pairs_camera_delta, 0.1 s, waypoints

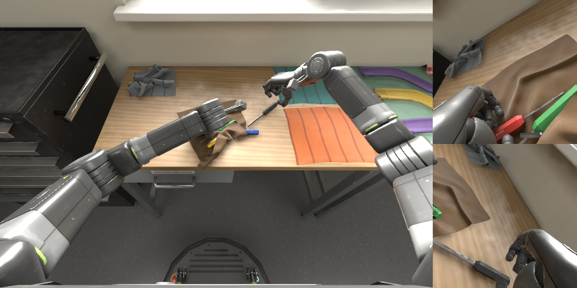R 215 -160 712, 0 56 83, -63 -64 44, 16, tips 17 25 107, 17 69 108, 6 44 74, -10 40 66, -21 39 59. L -46 -44 699, 0 56 83, 47 73 -49, 17, tips 17 -25 106, 17 -69 108, 6 -44 74, -10 -40 66, -22 -39 59. Base. Head 0 52. Camera 1338, 0 -56 -83

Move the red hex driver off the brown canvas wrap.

R: position x=+5 y=+11 z=-19 rotation rx=+0.0 ry=+5.9 rz=+8.9 grip=-1 thumb thumb_x=+0 thumb_y=+0 thumb_z=+0 index index_x=+0 index_y=+0 index_z=+0 middle middle_x=+0 middle_y=+0 middle_z=+0 ring ring_x=+0 ring_y=+0 ring_z=-1 little little_x=+0 little_y=+0 little_z=+0 | L: position x=+0 y=-1 z=+0 grip=-1 thumb thumb_x=+0 thumb_y=+0 thumb_z=+0 index index_x=+0 index_y=+0 index_z=+1 middle middle_x=+0 middle_y=+0 middle_z=+0 ring ring_x=+0 ring_y=+0 ring_z=+0 little little_x=+0 little_y=+0 little_z=-1 | head pan=-0.1 tilt=+0.0
